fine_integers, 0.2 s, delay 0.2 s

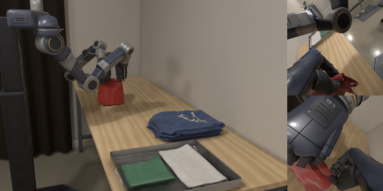R 482 70 226, 0 0 -100, 0 100 0, 1, tips 14 33 124, 21 49 125, 4 50 126, -13 47 122, -27 49 109. L 367 62 223, 0 1 -100, 0 100 1, 2, tips 14 -32 125, 21 -50 125, 4 -48 126, -13 -48 122, -27 -49 109. Base. Camera 80 -1495 577, 33 90 -27, 94 -34 2
48184,6957,22568,-30,31396,51,147,1387,3293,12414,2094,4914,12517,360,4968,12557,-1280,4734,12200,-2750,4865,10934,36727,6223,22328,-13,-31397,-110,231,1369,-3156,12507,2052,-4957,12530,449,-4818,12596,-1263,-4780,12226,-2709,-4887,10936,0,0,0

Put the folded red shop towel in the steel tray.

48315,7530,22464,-44,31401,-52,0,1563,4378,12075,2023,4191,12244,423,4664,12340,-1280,4728,12200,-2701,4922,10928,36811,6802,22276,1,-31395,-11,0,1561,-4831,12040,2022,-4526,12312,466,-4364,12393,-1247,-4762,12189,-2701,-4863,10927,-21,-1683,19
